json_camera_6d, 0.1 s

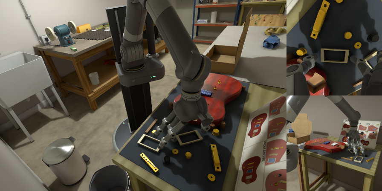R 179 147 614, 13 83 55, -97 23 -12, 103, tips 0 -64 176, 30 124 157, 0 62 178, -30 124 157. Base. Camera 1386, -11 -81 -58
{"arm": {"position": [0.179, 0.147, 0.614], "rotation": [0.223, 0.517, -0.827, -0.967, 0.227, -0.118], "gripper": 0.103, "thumb": [0.000, -0.064, 0.176], "index": [0.030, 0.124, 0.157], "middle": [0.000, 0.062, 0.178], "ring": [-0.030, 0.124, 0.157]}, "base": [0.000, 0.000, 0.000]}

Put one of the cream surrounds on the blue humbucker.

{"arm": {"position": [0.179, 0.153, 0.617], "rotation": [0.225, 0.545, -0.808, -0.967, 0.223, -0.119], "gripper": 0.104, "thumb": [0.000, -0.064, 0.176], "index": [0.030, 0.124, 0.157], "middle": [0.000, 0.062, 0.178], "ring": [-0.030, 0.124, 0.157]}, "base": [0.000, 0.000, 0.000]}
